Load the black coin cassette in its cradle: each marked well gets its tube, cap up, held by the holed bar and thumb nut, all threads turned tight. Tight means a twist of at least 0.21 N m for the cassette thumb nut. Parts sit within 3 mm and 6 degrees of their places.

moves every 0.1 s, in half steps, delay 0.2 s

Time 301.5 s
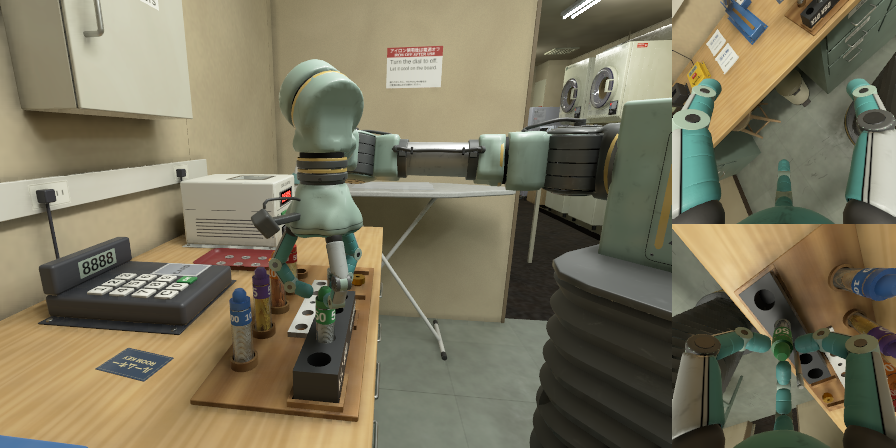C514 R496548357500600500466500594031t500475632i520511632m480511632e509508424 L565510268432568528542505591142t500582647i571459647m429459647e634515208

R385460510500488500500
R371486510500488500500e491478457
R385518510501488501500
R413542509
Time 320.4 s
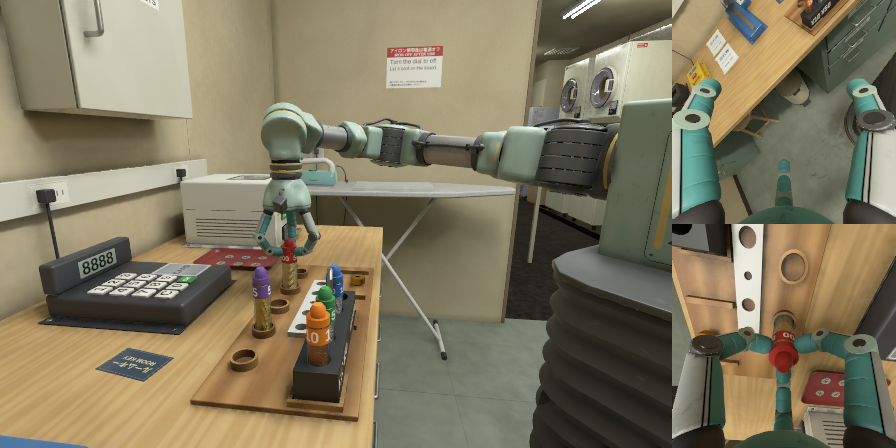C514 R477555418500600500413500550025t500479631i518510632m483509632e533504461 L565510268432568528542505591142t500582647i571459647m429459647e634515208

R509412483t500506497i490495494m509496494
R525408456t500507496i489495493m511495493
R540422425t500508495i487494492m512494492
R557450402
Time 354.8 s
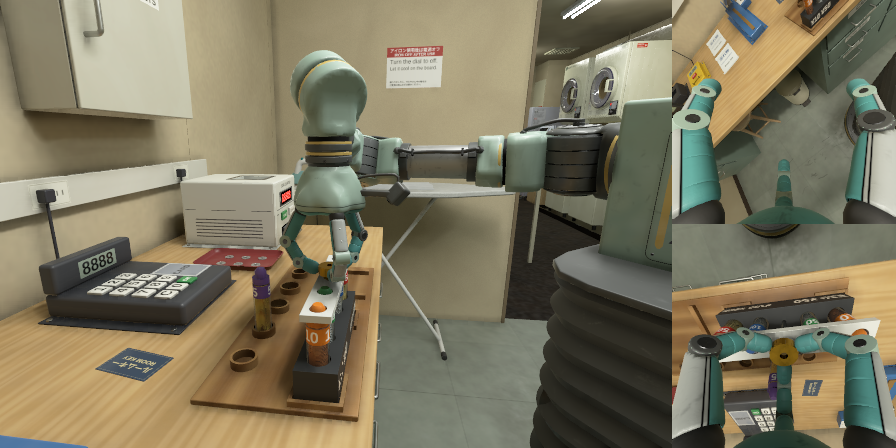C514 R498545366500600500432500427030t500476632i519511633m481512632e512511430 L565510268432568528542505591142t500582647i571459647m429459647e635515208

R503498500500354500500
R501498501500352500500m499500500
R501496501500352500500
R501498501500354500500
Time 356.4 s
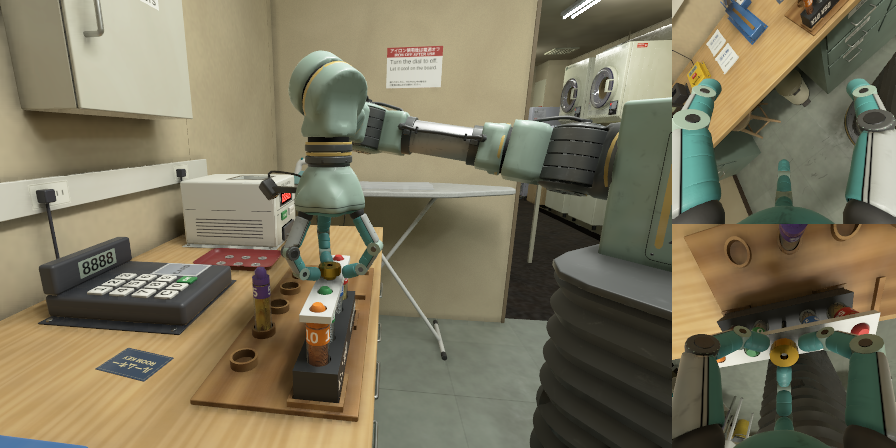C514 R498545366500600500571500571036t500474632i522513633m478513632e514494434 L565510268432568528542505591142t500582647i571459647m429459647e635515208

R501496501500352500500
R501496501500352500500
R501498501500352500500
R503498500500352500500
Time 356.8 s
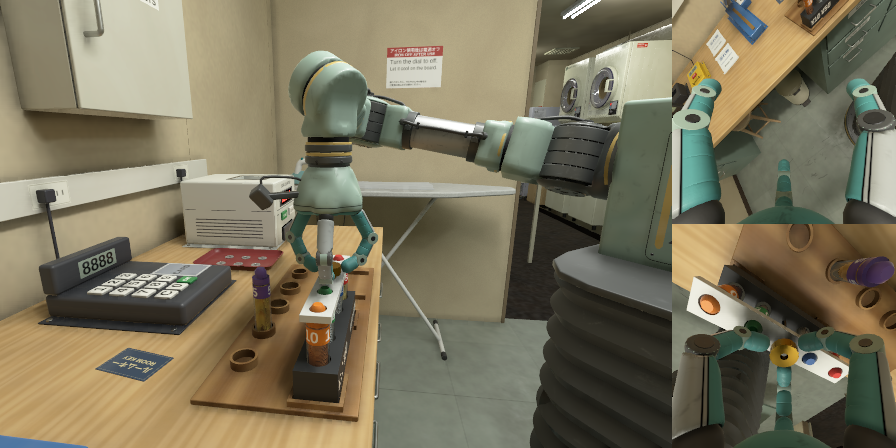C514 R498545366500600500498500600036t500474632i522513633m478513632e515491434 L565510268432568528542505591142t500582647i571459647m429459647e635515208

R503498500500352500500
R503498500500352500500
R501498501499352499500
R501498501499352499500
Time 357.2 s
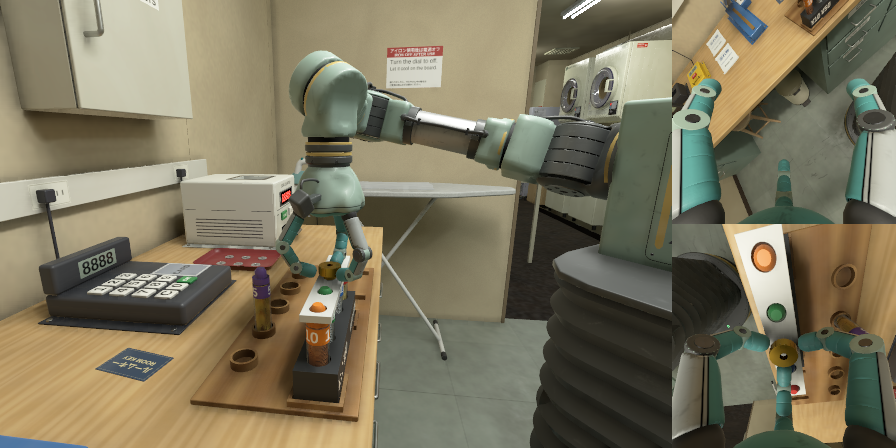C514 R498545366500600500427500568036t500474632i522513633m478513632e516489434 L566510268432568528542505591142t500582647i571459647m429459647e635515208

R501496501500364500500t500505500i496498500m504498500
R501496501500386500500
R503496500500422500500i496498500m504498500
R503498500500460500500t500503500i496497500m504497500
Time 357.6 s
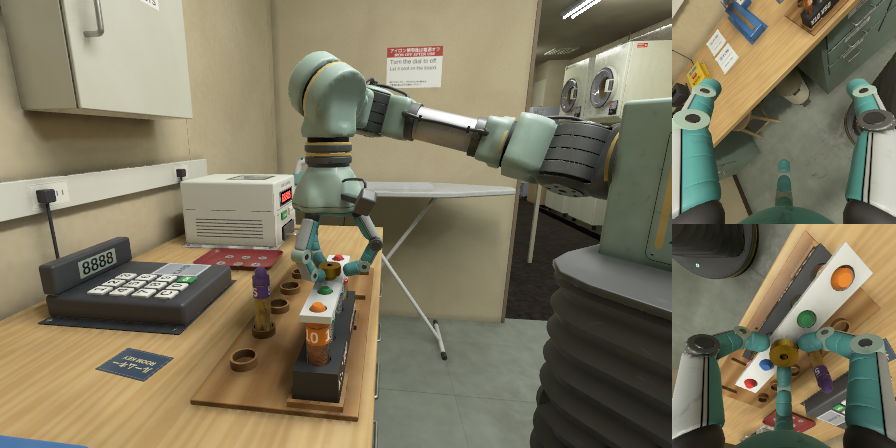C514 R498545366500600500400500495034t500475632i522513633m478513632e516486434 L566510268432568528542505591142t500582647i571459647m429459647e635515208

R501498501500504500500t500503500i498499500m504497500
R501498501500542500500t500499500i498499499m502499499
R501498501500578500500t500502498i495497496m505497496
R503498500500608500500t500505496i491495494m508495494
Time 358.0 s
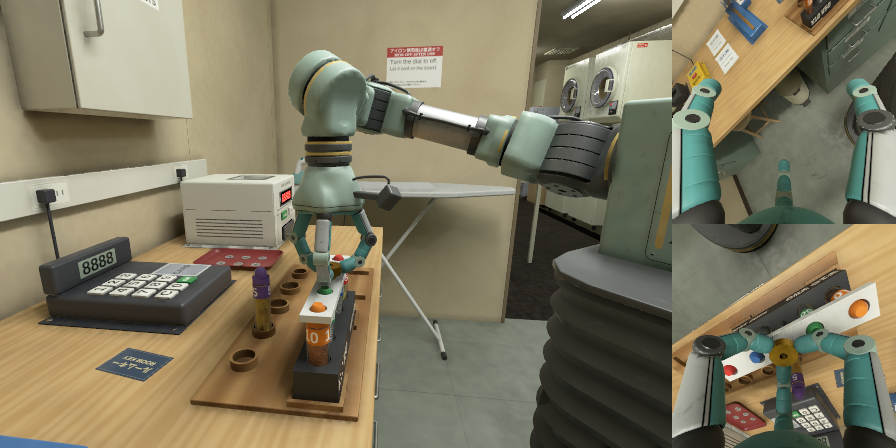C514 R498545366500600500407500464026t500479633i518511633m482510633e517485434 L565510268432568528542505591142t500582647i571459647m429459647e635515208

R503498500500628500500t500504497i494496496m506496496
R504498502500638500500m505496497
R503496500500642500500
R503496500500644500500t500504498i494496496m506495496
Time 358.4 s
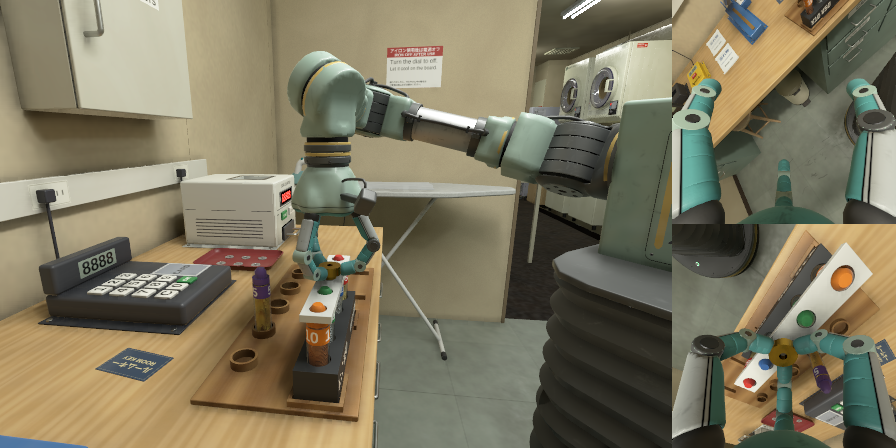C514 R497545366501600500401501512024t500479632i517510632m483511632e516487434 L565510268432568528542505591142t500582647i571459647m429459647e635515208

R503496500500644500500i493496496m506494496
R503496500501644501500t500505497i492495495m507494495
R503496500501642501500
R503496500501642501500
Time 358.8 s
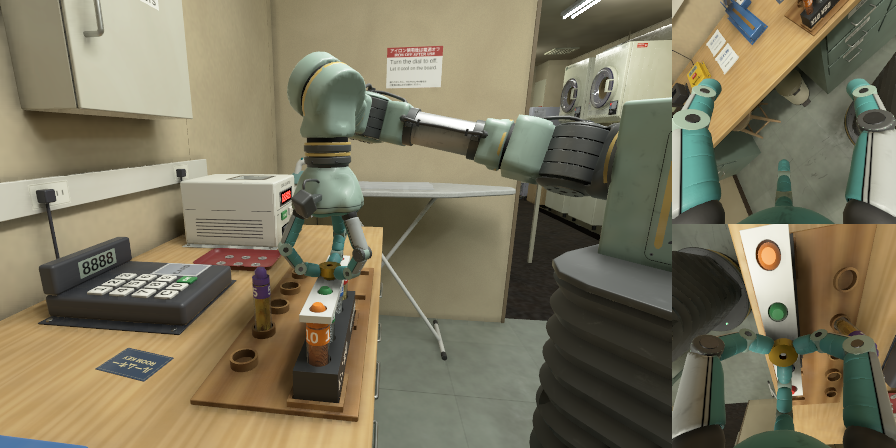C514 R498546366501600500438501578024t500479632i517510632m483510632e516490434 L565510268432568528542505591142t500582647i571459647m429459647e635515208

R501496499500642500500m507494495
R501496499500644500500
R501496499500644500500
R501496499501644501500
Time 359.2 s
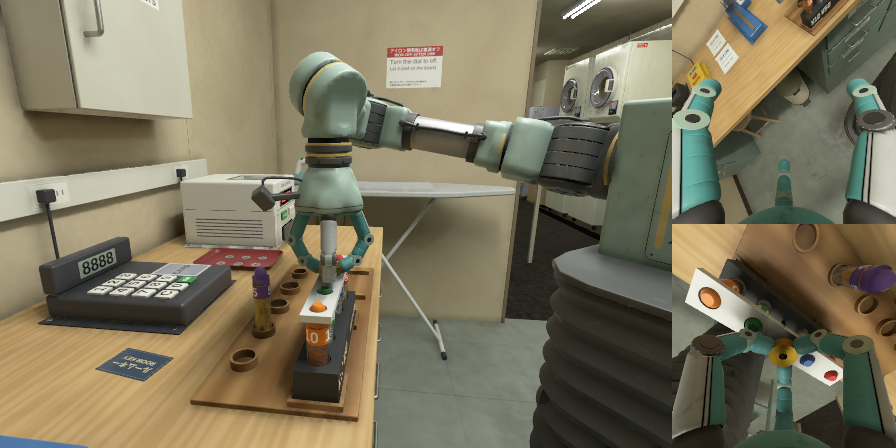C514 R498546366500600500510500599024t500480631i517510632m483510632e515493434 L565510268432568528542505591142t500582647i571459647m429459647e635515208

R501496499501644501500
R501496499501642501500
R500496500500642500500
R500496500500642500500
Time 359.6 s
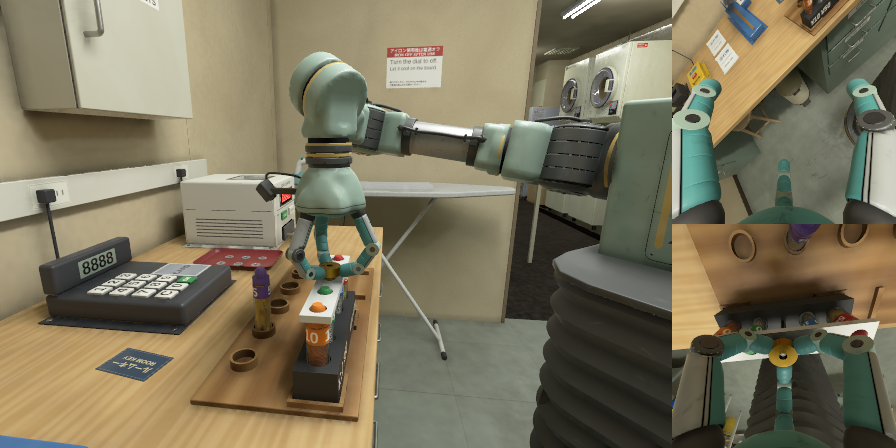C514 R498546366500600500577500563024t500480631i517510632m483510632e514496434 L566510268432568528542505591142t500582647i571459647m429459647e635515208

R500496500500644500500
R500496500500644500500
R501496501500644500500
R501496501500644500500m507493495
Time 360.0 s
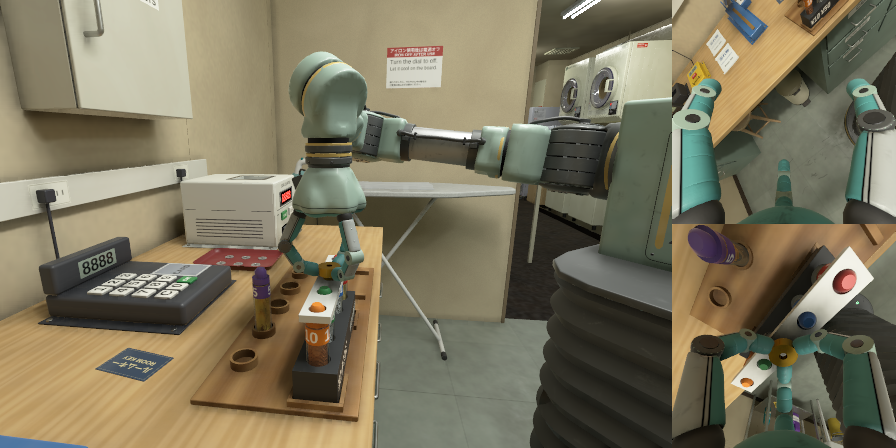C514 R498546366500600500600500491024t500480631i517510632m483510632e513500433 L566510268432568528542505591142t500582647i571459647m429459647e635515208

R501496501500644500500
R501496501500642500500
R501496501500642500500
R501496501500642500500
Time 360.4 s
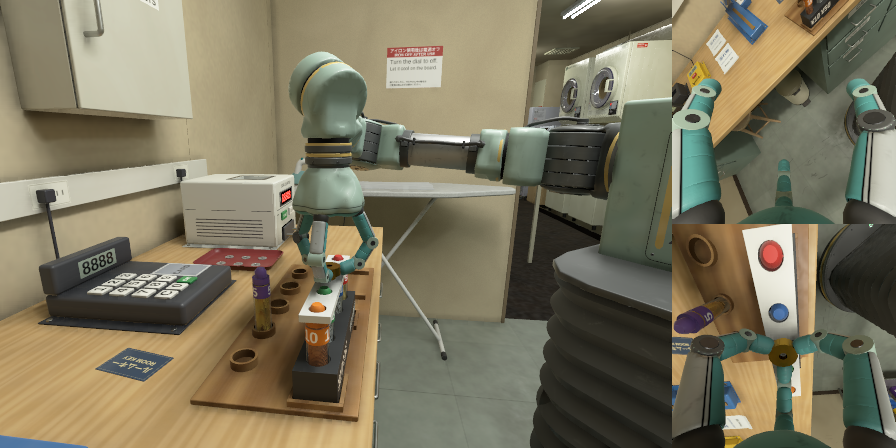C514 R498546366500600500564500423024t500480631i516510632m483510632e513503433 L566510268432568528542504591142t500582647i571459647m429459647e635515208

R503496503500644500500
R503496503500644500500
R503496503500636500500
R503496503500620500500
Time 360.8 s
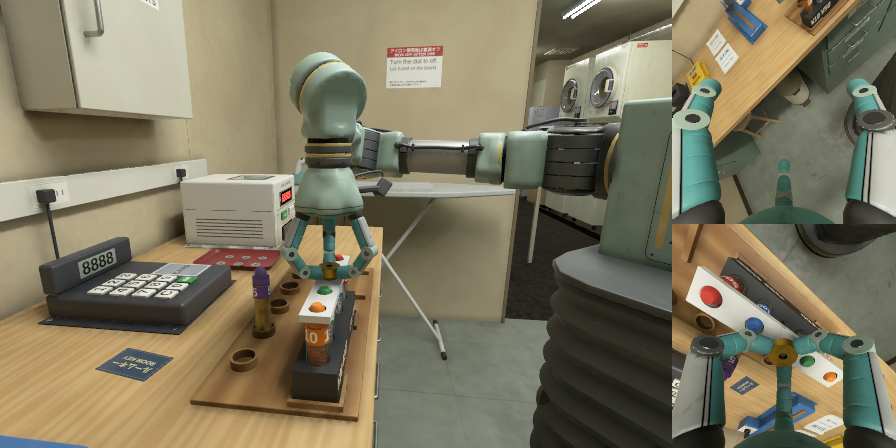C514 R497546366500600500492500400024t500479631i517510632m483510632e512508432 L565510268432568528542505591142t500582647i571459647m429459647e635515207

R503496503500590500500
R504496502500554500500
R504496502
Rm507492494
